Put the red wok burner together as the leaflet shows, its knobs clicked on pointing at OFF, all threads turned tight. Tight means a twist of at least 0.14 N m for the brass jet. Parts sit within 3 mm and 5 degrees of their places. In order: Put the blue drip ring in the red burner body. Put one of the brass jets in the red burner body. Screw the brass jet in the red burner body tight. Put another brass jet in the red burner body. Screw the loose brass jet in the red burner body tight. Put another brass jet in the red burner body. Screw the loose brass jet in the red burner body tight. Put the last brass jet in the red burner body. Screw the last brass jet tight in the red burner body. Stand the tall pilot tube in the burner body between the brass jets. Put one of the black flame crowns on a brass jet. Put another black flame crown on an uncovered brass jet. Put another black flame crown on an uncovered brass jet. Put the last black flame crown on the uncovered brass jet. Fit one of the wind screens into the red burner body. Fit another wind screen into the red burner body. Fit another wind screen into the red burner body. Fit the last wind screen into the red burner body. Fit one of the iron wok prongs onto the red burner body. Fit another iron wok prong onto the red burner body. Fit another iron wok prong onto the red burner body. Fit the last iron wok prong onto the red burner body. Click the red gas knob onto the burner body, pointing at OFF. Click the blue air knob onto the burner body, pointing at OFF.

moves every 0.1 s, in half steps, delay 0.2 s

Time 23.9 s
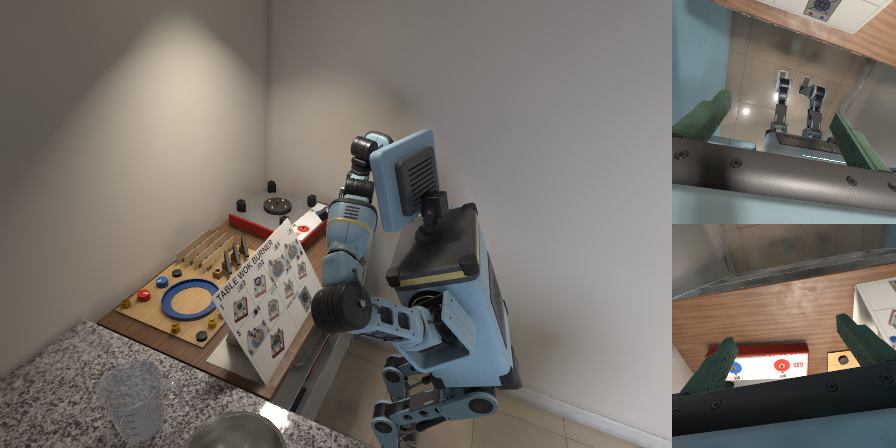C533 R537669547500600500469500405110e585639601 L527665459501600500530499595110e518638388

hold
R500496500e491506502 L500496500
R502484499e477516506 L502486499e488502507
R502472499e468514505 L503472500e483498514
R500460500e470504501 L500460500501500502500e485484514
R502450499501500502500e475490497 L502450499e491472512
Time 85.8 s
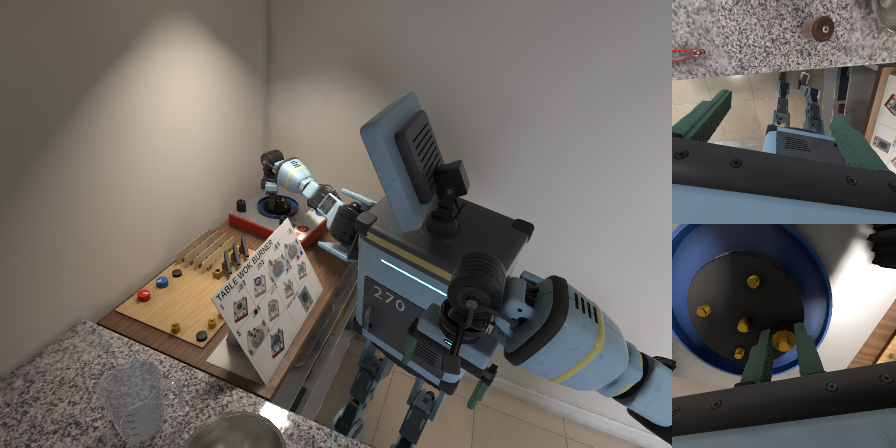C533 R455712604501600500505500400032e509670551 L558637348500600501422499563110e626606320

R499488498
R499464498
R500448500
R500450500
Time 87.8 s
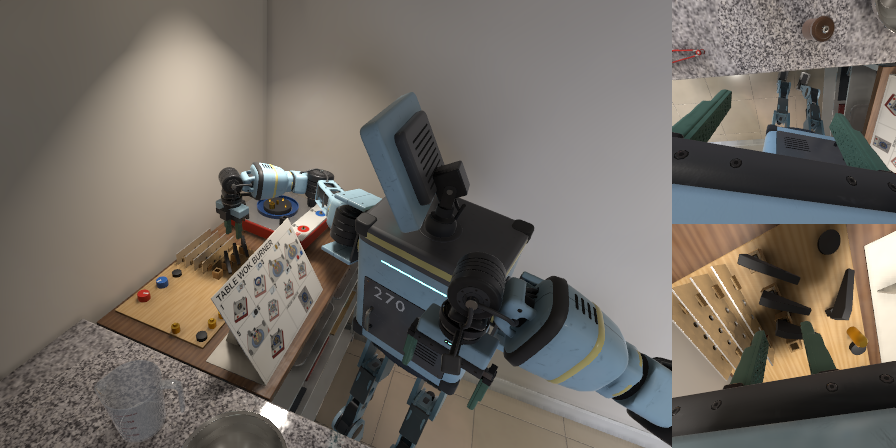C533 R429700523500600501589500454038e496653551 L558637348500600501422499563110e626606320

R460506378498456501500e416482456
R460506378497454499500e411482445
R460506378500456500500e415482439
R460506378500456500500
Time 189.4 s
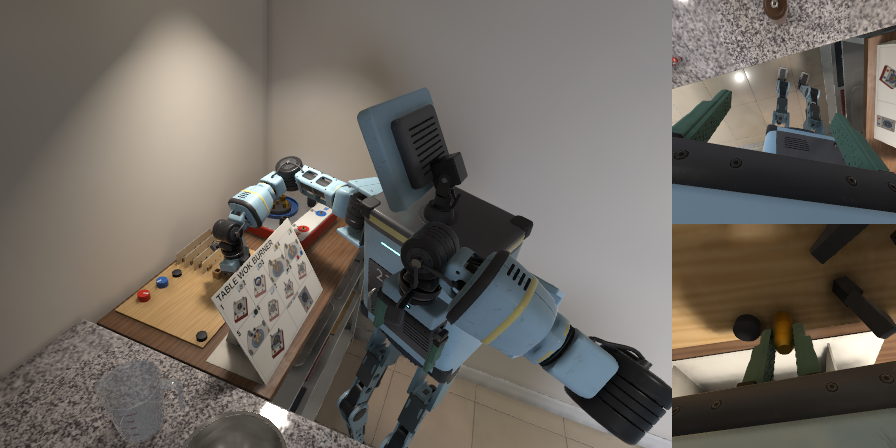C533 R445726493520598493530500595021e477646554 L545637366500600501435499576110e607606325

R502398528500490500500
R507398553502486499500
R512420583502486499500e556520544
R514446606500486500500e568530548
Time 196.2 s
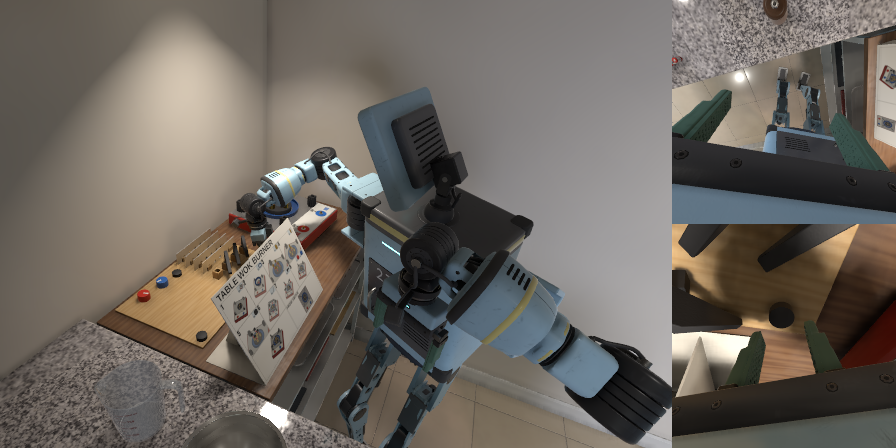C533 R459723534521598501495500600045e507642573 L545637366500600501435499576110e607606326

hold
R500522500500502500500
R502542499
R502544499
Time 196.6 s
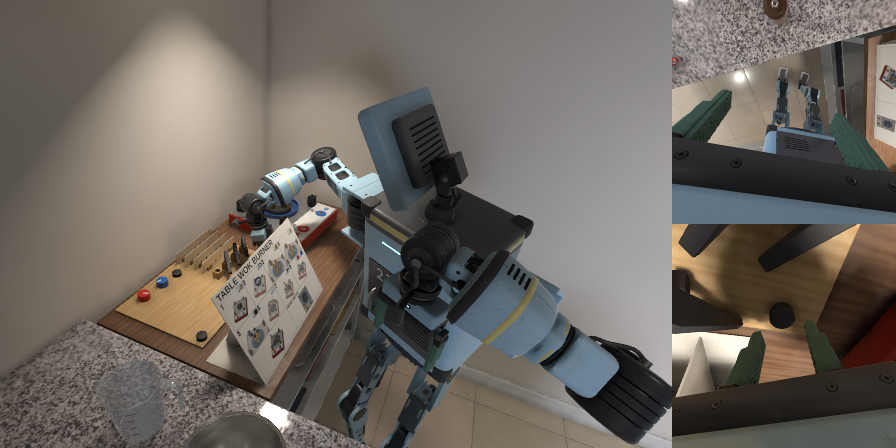C533 R459724534521598500496501600045e506642573 L545637366500600501435499576110e607606326

R500536500503500501500
R500520500
R500506500500500500500
hold
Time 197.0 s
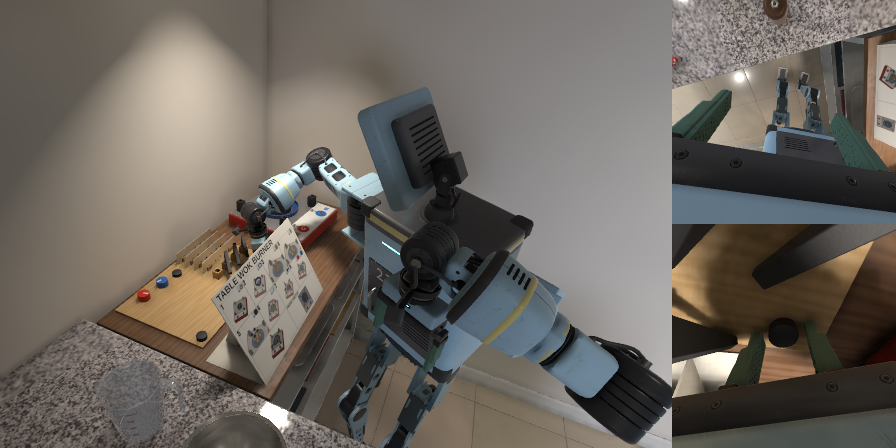C533 R459732533521598502496499600045e503642572 L545637366500600501435499576110e607606326

hold
R500500500500500500476
hold
hold
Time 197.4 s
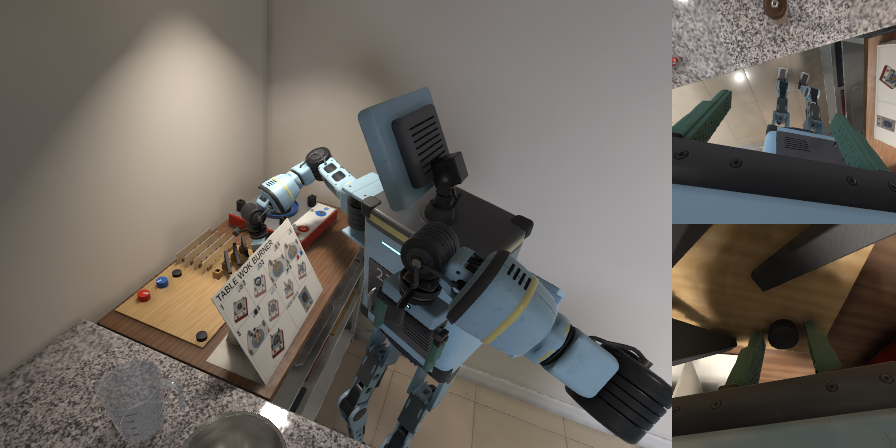C533 R459732534521598501496500600037e503642572 L545637366500600501435499576110e607606326

hold
R499494503
R495464521500496500500e524500510
R487434545500488500500e540496517
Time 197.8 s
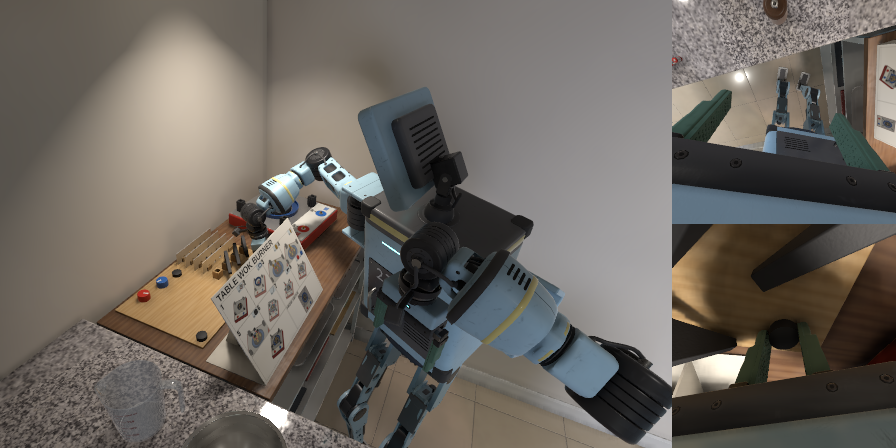C533 R459731534521598501496500600031e503642572 L545637366500600501435499576110e607606326

R479432579500482500500e539492515
R473444607500476500500e534490511
R479450620500474500500e534490511
R492452624502472499500e536490510
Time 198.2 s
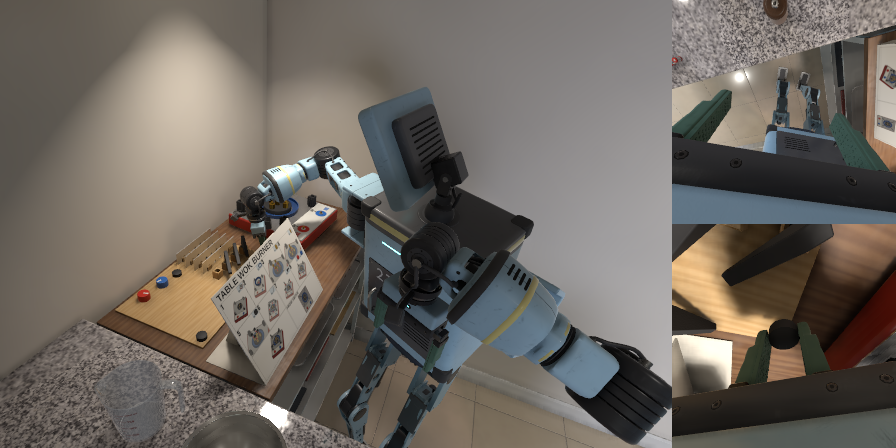C533 R455718550520598503483500599031e511641575 L545637366500600501435499576110e607606326

R503450623501472502500e538488510
R513450624501472502500e539486508
R519450622502474499500e535486505
R522452623502474499500e527486504
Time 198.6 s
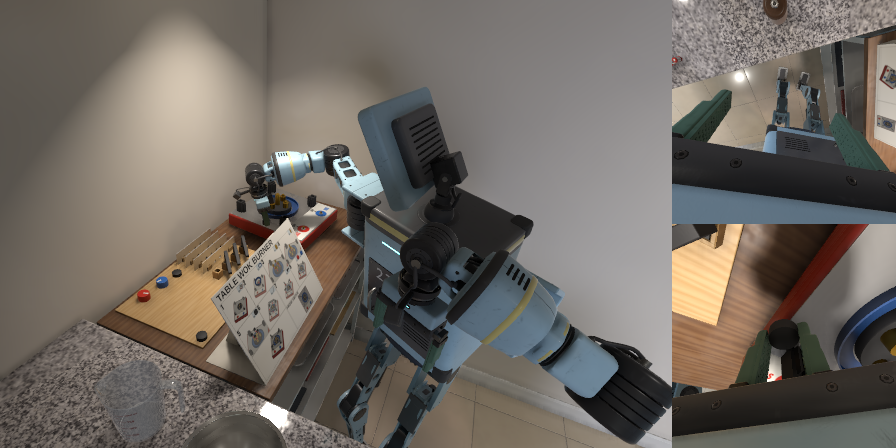C533 R455707577519598507464500593031e520638577 L545637366500600501435499576110e607606326

R525450623500472500500e524486503
R528452621502472499500e516486502
R526460618503474501500e504490499
R523472610503476501500e494496499
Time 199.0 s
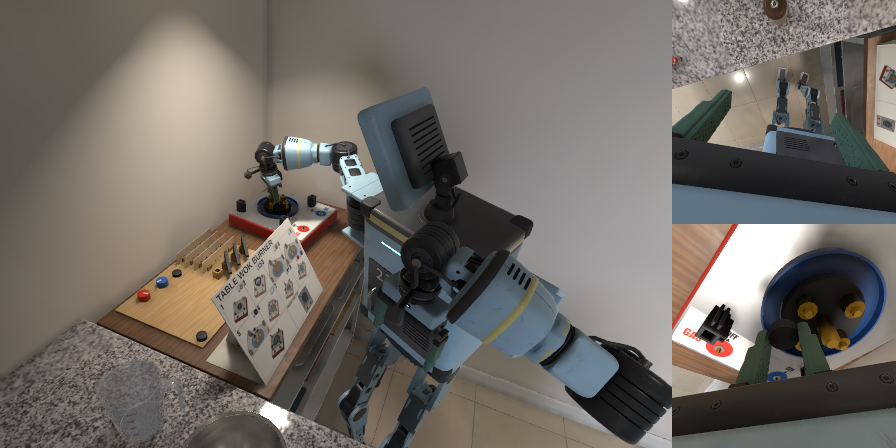C533 R461696604517598511446500584031e525636578 L545637366500600501435499576110e607606326

R516510581502480499500
R509542549500484500500
R503536522
R499514506
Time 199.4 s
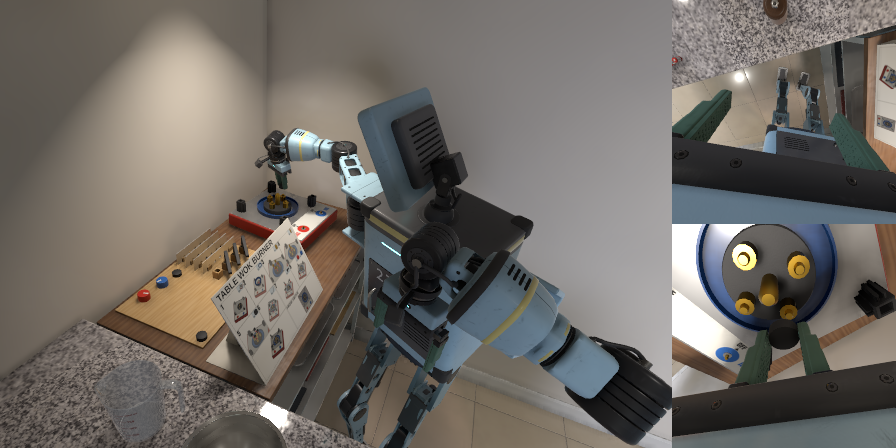C533 R465697622516598513434500575031e523637577 L545637366500600501435499576110e607606326

hold
hold
hold
hold
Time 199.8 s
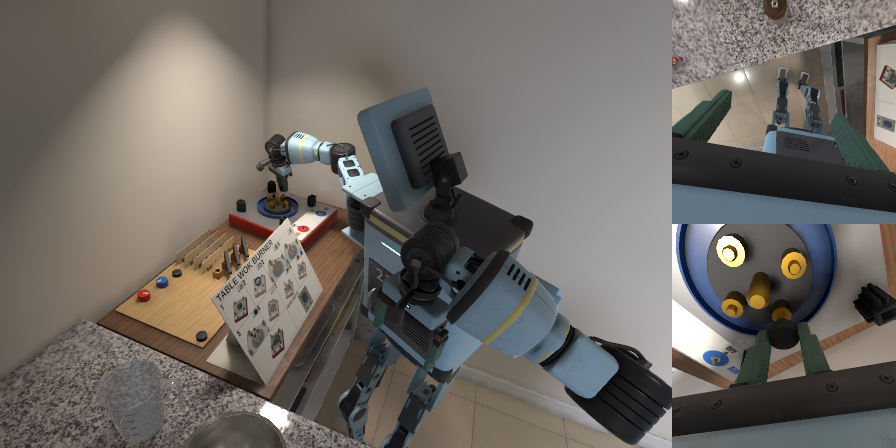C533 R465699623515598514433500574031e523638577 L545637366500600501435499576110e607606326

Re504510502
Re507526503
R500498500e506536501
R500498500502500499500e502540499
Re499540498
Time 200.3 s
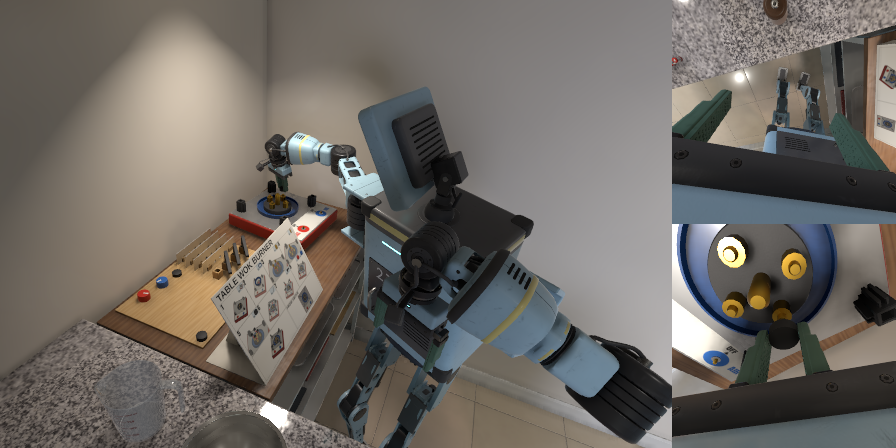C533 R465699623515598513433500574031e523642578 L545637366500600501435499576110e607606326

Re499538498
Re493538497
Re494538494
R498498501e494536492
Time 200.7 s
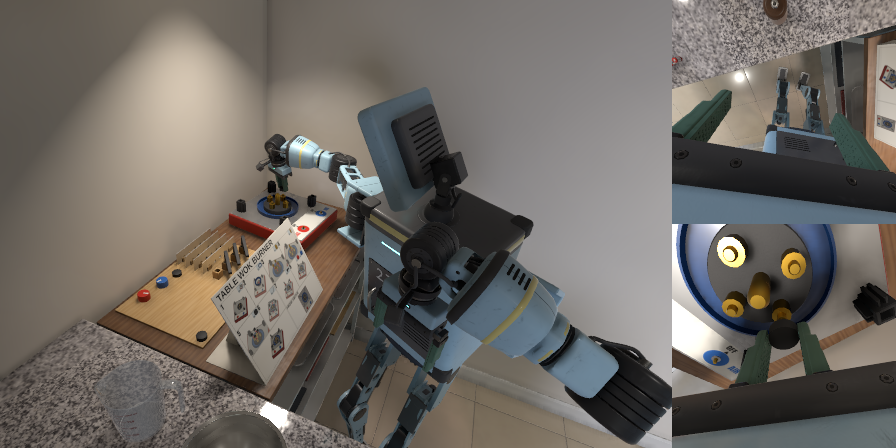C533 R465699623515598514433500574031e523651577 L545637366500600501435499576110e607605326

Re492536491
hold
hold
hold
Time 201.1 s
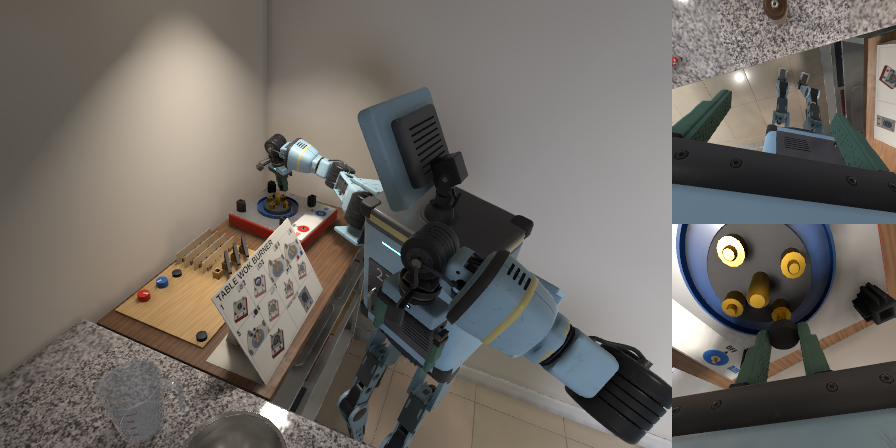C533 R465699623515598514433500574031e521658576 L545637366500600501435499576110e607606326

hold
R501510497
R501520497
R502524499
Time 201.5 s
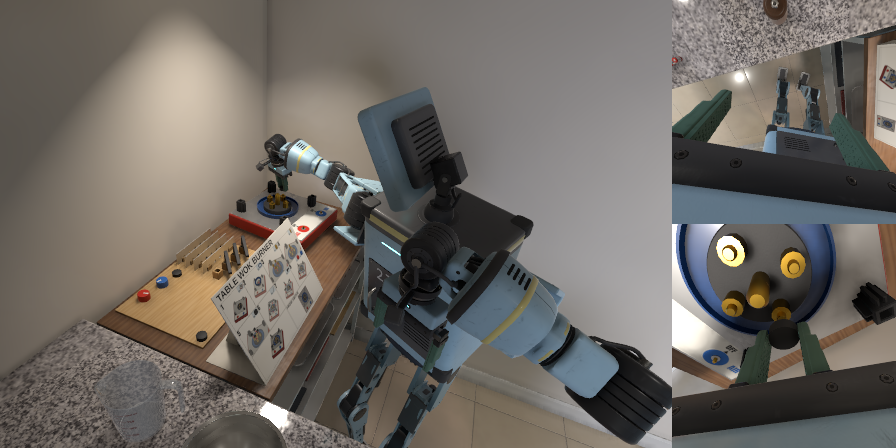C533 R465700623516598514433500574031e521658576 L545637366500600501435499576110e607606326

R502522499e508498502
R500520500
R500518500
R500516500
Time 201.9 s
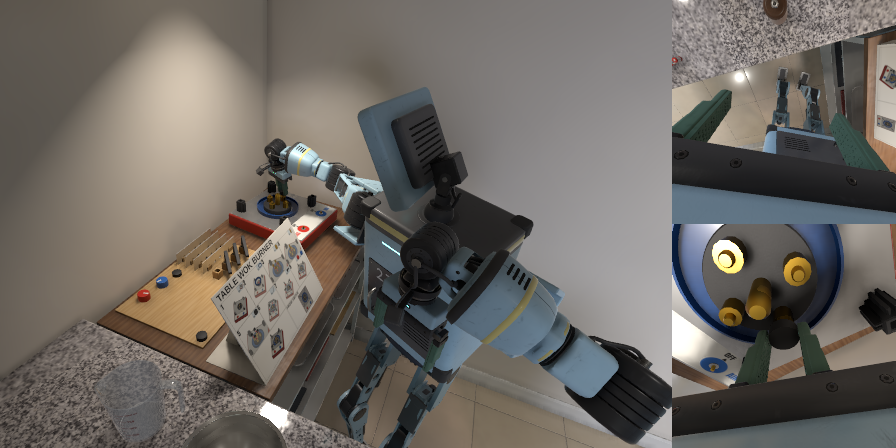C533 R465705623516598514433500574031e522658576 L545637366500600501435499576110e607605326

R500512500
R500506500
hold
hold
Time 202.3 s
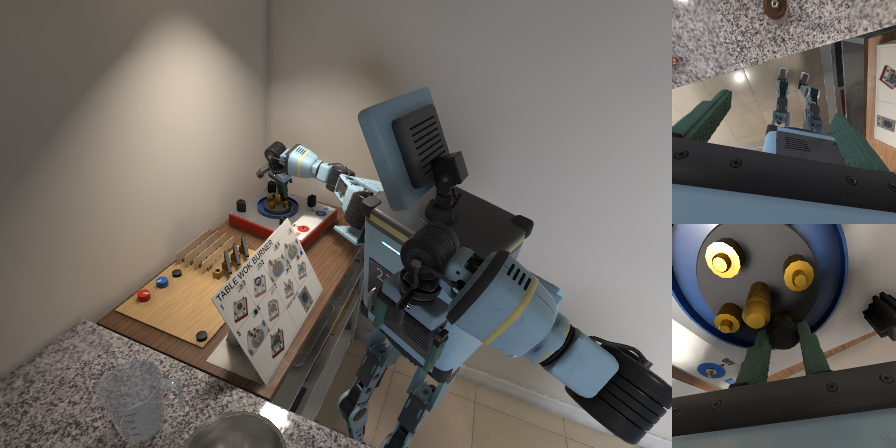C533 R465707623516598514433500574031e522659576 L545637366500600501435499576110e607606326

R498500501
hold
hold
hold
R500500500500500500514
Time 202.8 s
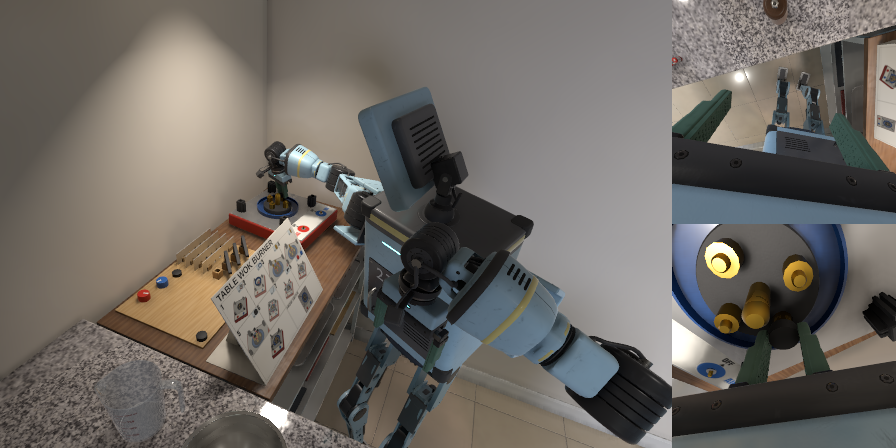C533 R465707623516598514433500574031e522659576 L545637366500600501435499576110e607606326

hold
hold
hold
hold
R500484500
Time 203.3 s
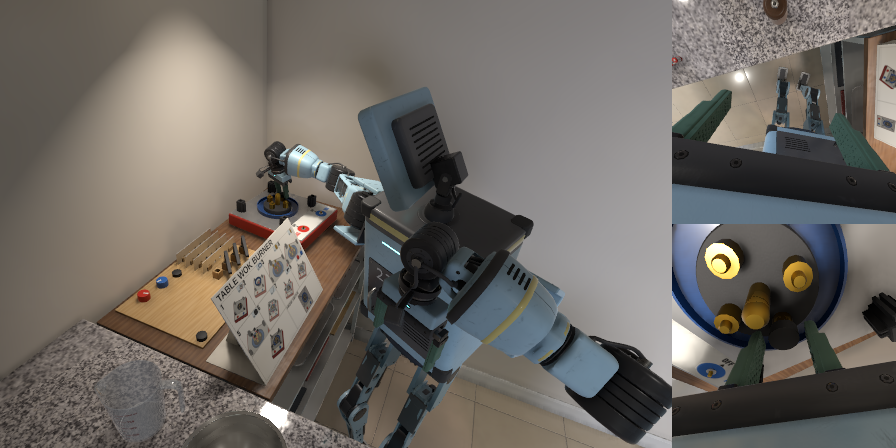C533 R465707623516598514433500574045e522659576 L545637366500600501435499576110e607606326

R501462497
R497440478499506503500e513458508
R492428455499514503500e517438510
R484450419498518501500e516438509
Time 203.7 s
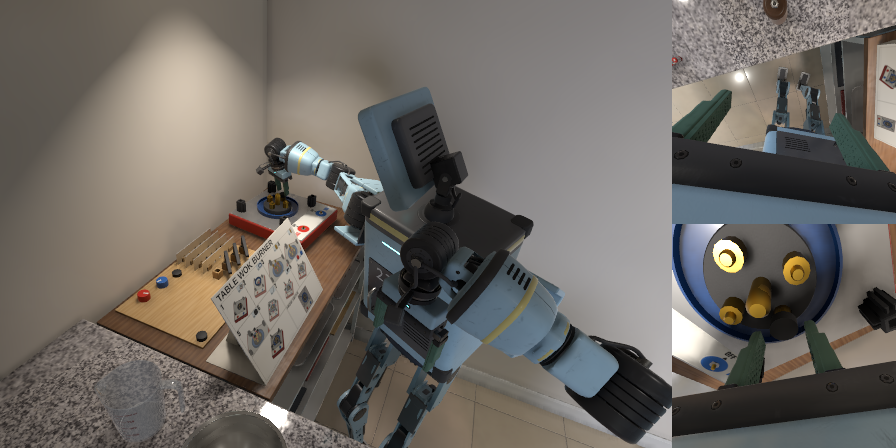C533 R465699621515598514435500576045e523654577 L545637366500600501435499576110e607606326

R475486387498522501500e513444506
R473512374498524501500e506448501
R472522369497526502500e492472498
R472522369497526502500e481500496
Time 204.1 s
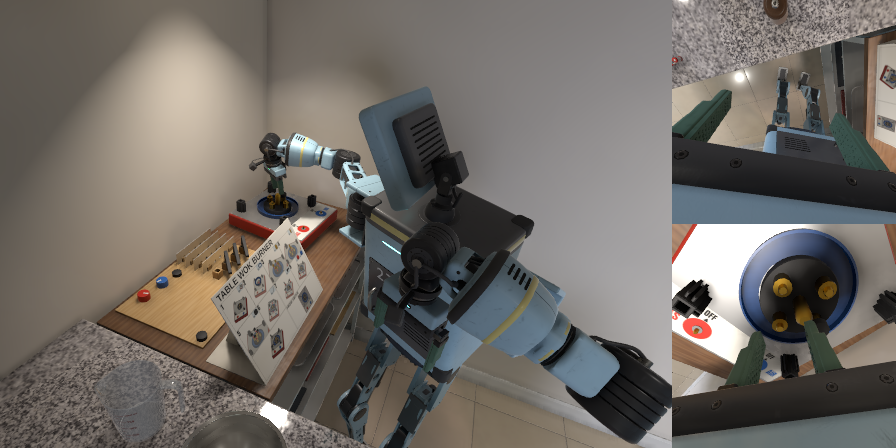C533 R460694599516598511447499585045e526641578 L545637366500600501435499576110e607605326

R472520369497524502500e471510496
R471522370497524502500e462512494
R471522370497524502500e456512491
R471520370498524501500e448510487
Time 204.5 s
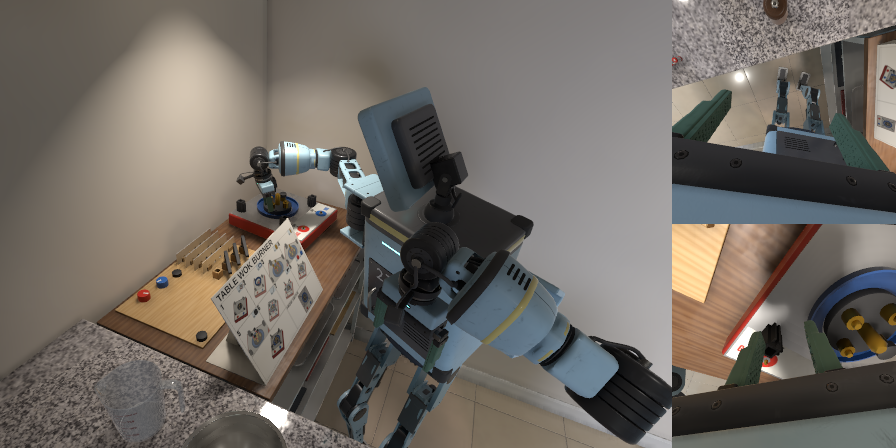C533 R454698571516598507464499593045e521642577 L545637366500600501435499576110e607605326

R472520369498524501500e440508482
R471518370498526504500e435506479
R472518372498526504500e429504473
R472520372498524501500e426504468
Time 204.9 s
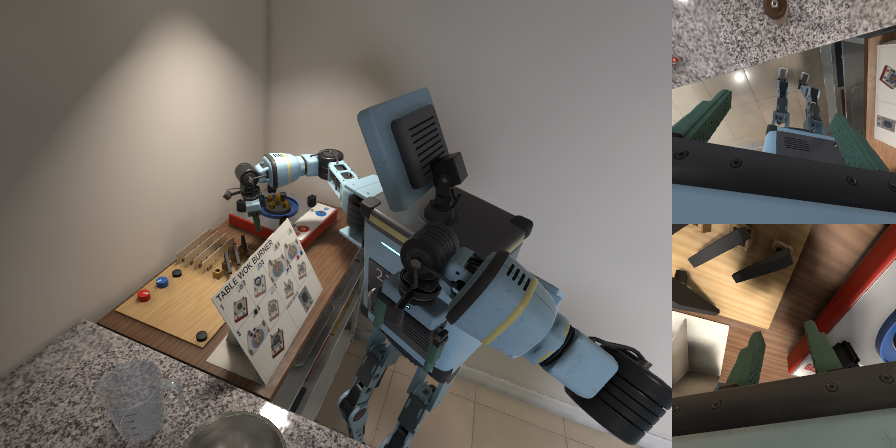C533 R448703542516599504482499598045e508644574 L545637366500600501435499576110e607606326

R472520372498524501500e419504458
R472520372499524503500
R473520374499524503500
R473520374499526503500
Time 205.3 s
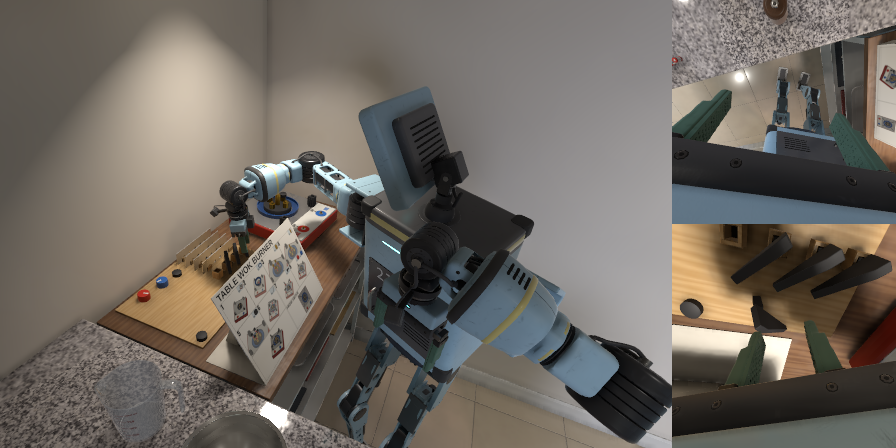C533 R441707514514599500500499600045e490644564 L545637366500600501435499576110e607605326

R472518372499526503500
R472518372499524503500
R472520372499524503500
R473520374499524503500
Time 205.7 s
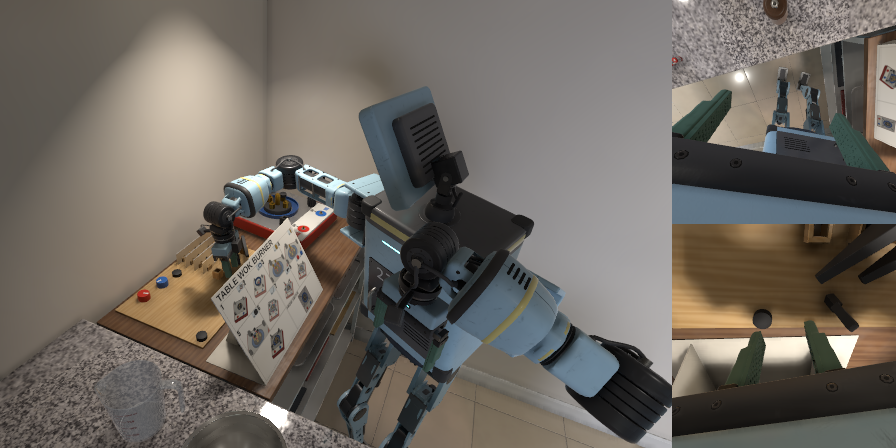C533 R435711486513599498519499598045e472645548 L545637366500600501435499576110e607605326

R472518372499524503500
R472518376499524503500e451504398
R476520381499522503500
R479528404499518503500
